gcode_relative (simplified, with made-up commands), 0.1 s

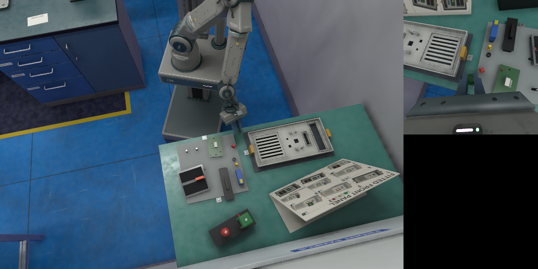R 405 321 93, 42 37 -83, 66 -75 0, 12. Base. Camera 878 271 1176, -36 -10 -93, -19 98 -3

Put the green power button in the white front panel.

G91 G1 X-2.9 Y23.8 Z2.4 A0.0 B0.0 C0.0 S6.8
